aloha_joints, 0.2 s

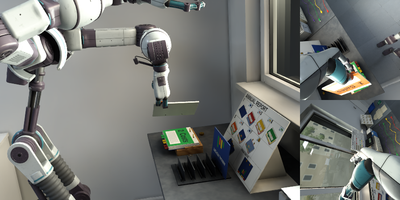R joints 33 102 10 133 -133 66 1, 626 -441 737, 95 30 -1, 27 -87 -41, 119, tips 21 -14 152, 30 130 154, 6 130 155. L joints 104 14 -92 106 81 -93 4, 530 -92 268, 4 67 -74, -8 74 66, 0, tips 21 -48 153, 34 -63 154, 9 -67 154. Torso joints 516. Base. Camera 396 -1630 740, 5 96 -28, 99 -9 -10
[1.811, 0.236, -1.613, 1.844, 1.416, -1.622, 0.076, 0.00, 0.021, -0.048, 0.153, 0.034, -0.063, 0.154, 0.009, -0.067, 0.154, 0.575, 1.772, 0.175, 2.320, -2.322, 1.154, 0.018, 1.00, 0.021, -0.014, 0.152, 0.030, 0.130, 0.154, 0.006, 0.130, 0.155, 0.516, 0.000, 0.000, 0.000]

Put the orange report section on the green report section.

[1.830, 0.250, -1.693, 1.939, 1.375, -1.654, -0.077, 0.00, 0.024, -0.071, 0.143, 0.030, -0.051, 0.149, 0.008, -0.057, 0.149, 0.574, 1.773, 0.176, 2.320, -2.322, 1.154, 0.020, 1.00, 0.021, -0.014, 0.152, 0.030, 0.130, 0.154, 0.006, 0.130, 0.155, 0.516, 0.000, 0.000, 0.000]
